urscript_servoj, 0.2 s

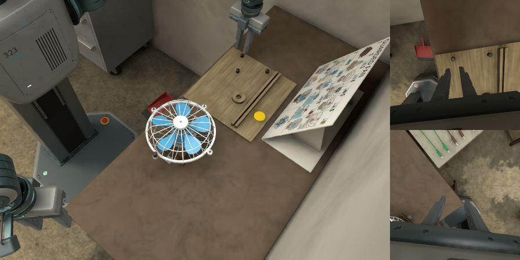R joints 108 52 -86 116 -72 101 -68, 510 -268 239, 0 0 -100, -72 -70 0, 51. L joints 99 86 -99 106 91 -90 -70, 460 578 80, 0 -1 -100, 100 0 0, 24. Torso joints 636. Base. Camera 841 -210 952, -29 40 -87, 78 63 3
servoj([1.8852, 0.9083, -1.5015, 2.0216, -1.2562, 1.7640, -1.1926]) # right
rq_move(153) # right
servoj([1.7335, 1.5043, -1.7205, 1.8583, 1.5933, -1.5765, -1.2142]) # left
rq_move(207) # left
set_torso([0.636])
set_base([0.000, 0.000, 0.0000])

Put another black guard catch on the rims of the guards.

servoj([1.7135, 1.5254, -1.7204, 1.8096, 1.5742, -1.5595, -1.2791]) # left
set_base([0.000, 0.000, -0.0002])
